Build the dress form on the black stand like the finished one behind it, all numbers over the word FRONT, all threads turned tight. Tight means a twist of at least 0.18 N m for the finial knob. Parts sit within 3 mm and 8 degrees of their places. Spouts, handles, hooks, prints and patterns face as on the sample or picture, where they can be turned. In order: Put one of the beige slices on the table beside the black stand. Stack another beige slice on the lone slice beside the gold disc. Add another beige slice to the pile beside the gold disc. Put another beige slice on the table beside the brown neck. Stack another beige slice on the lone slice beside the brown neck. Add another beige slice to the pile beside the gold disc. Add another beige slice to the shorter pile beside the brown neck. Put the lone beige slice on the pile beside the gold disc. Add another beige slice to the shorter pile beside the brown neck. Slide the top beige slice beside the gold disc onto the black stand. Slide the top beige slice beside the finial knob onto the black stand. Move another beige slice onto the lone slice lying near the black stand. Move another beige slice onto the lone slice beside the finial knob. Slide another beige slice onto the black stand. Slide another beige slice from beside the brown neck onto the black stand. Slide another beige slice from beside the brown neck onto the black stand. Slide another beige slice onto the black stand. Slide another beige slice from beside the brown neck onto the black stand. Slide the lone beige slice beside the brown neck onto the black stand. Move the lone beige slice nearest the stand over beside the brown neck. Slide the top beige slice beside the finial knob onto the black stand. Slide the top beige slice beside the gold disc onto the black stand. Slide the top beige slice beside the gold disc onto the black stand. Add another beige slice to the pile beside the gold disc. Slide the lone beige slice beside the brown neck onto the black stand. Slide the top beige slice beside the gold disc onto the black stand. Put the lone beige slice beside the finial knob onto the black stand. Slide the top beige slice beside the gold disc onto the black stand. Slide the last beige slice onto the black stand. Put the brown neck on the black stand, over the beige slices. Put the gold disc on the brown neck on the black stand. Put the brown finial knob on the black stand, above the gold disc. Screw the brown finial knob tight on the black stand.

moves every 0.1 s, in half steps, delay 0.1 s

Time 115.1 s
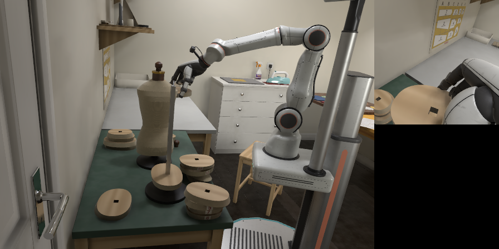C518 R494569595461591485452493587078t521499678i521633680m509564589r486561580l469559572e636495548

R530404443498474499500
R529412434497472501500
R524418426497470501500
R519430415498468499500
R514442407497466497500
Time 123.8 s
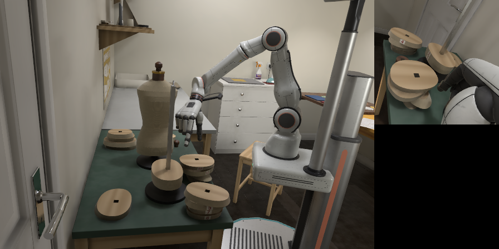C518 R519621555509598481453487413087t522491677i521636680m509562606r486557594l469555585e598499564

R482512581506472502500
R486510559504480500500
R493504529504490500500
hold
hold
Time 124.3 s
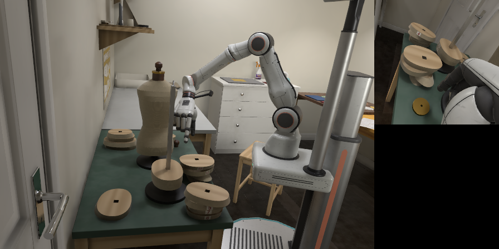C518 R515624573510599486473489404087t522491677i521636680m509562606r486557594l469555585e586506574

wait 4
R503500499
hold
hold
hold
B502498500
B509492500
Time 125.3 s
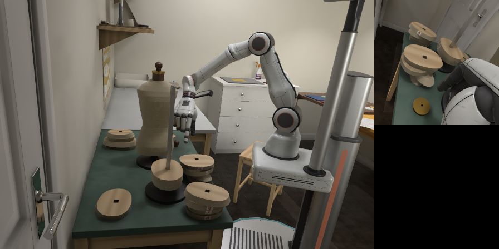C518 R515624573510599487473490404087t522491677i521636680m509562606r486557594l469555585e586506573

B519483500
B529475500
R499500504498498499500 B537468500
B543463499
B546459499
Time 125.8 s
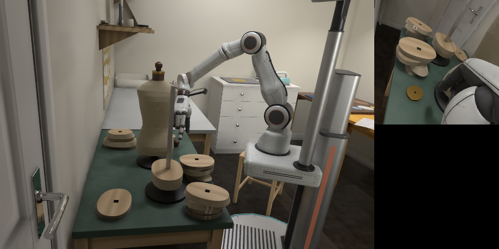C518 R506623585510599487474490404087t522491677i521636680m509562606r486557594l469555585e577506586

B547458500
B546460500
B543463500
B538467499
B530474500
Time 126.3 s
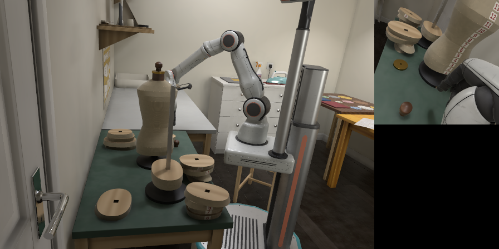C518 R486624612511599487474490404087t522491677i521636680m509562606r486557594l469555585e557506612

B521482500
B511490500
hold
hold
hold
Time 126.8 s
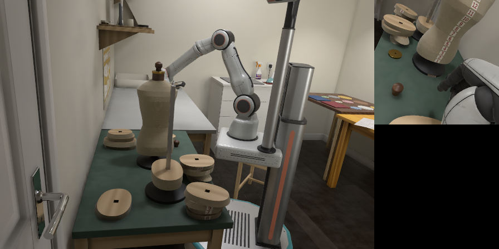C518 R478624623511599487474490404087t522491677i521636680m509562606r486557594l469555585e550506623

hold
hold
hold
hold
R483496489502496501500t500504500i500502498
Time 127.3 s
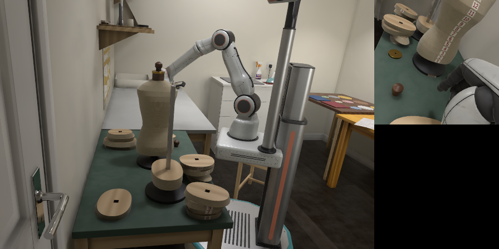C518 R478624623511599487474490404087t522491677i521636680m509562606r486557594l469555585e550506623

R462494477501490503500i500502498
R441492463502484505500t500504500i500503498
R427490456502480505500t500503500i500505498
R418488450502480505500t500504500i500506498
R418488450504480506500i500507498
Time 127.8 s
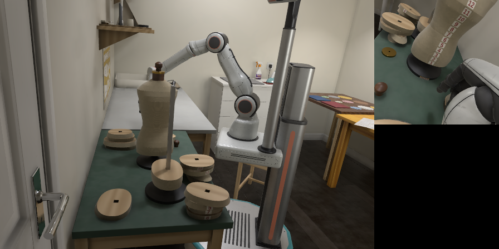C518 R464622615510599490487491401079t522497677i522632681m509562606r486557594l469555585e542510621

R421488449504480508500t500508501i500501500m500500498r500500499l501500499
R423488450503480510500t500500499i500509497m499500500r499500500l501500500
R421488449503480510500t500499499i500506497
R421488447504482508500m500500501r500500501
R421492447504482508500
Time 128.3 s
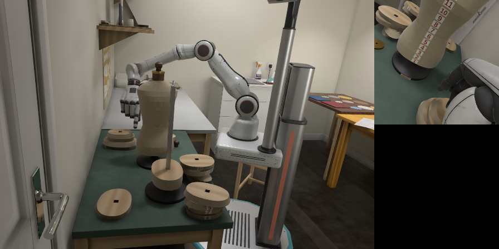C518 R442619601506600495506495400078t522500676i522637679m508562605r485557594l470555584e527520616

R425496449503482510500i500498499
R439508458501484509500t500511502i500490502m500500499r500500499l500500499
R455518471502488507500t500500501i500496500m499500500r500500499l500501500
R477524487m500500501
R493520497m500500501l500500501
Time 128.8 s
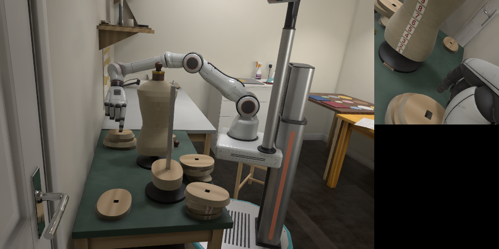C518 R426621590502600498520498402070t522505678i522631679m509562605r486557593l470555584e513536611

R501512503t500498499r500500501
R502504501499500502500
R502498501
hold
hold
hold
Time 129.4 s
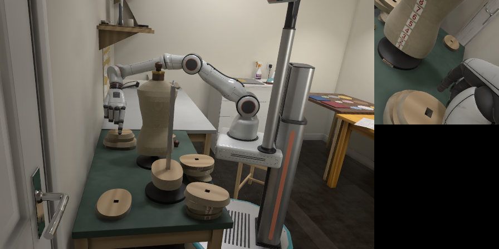C518 R424624590501600498521498402077t522499677i522633678m509562606r486557594l469555585e512538610

R503498503
hold
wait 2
R503508499t500506500i500493500
R503520497t500512500i500488500
R503526497t500512500i500487500
